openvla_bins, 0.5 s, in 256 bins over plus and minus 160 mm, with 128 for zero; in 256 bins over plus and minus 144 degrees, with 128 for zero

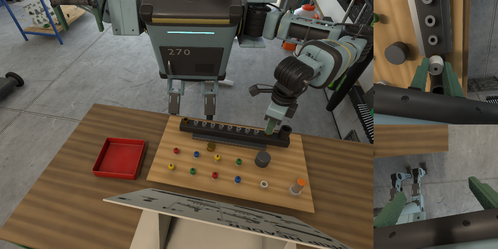R -341 -322 708, 1 67 74, -100 -4 5, 110. L 276 9 709, 1 67 74, 54 -63 56, 24. Base. Camera 629, -1 -67 -74

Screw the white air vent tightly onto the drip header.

128 128 128 128 128 128 255 128 128 128 128 142 144 82 128 128 128
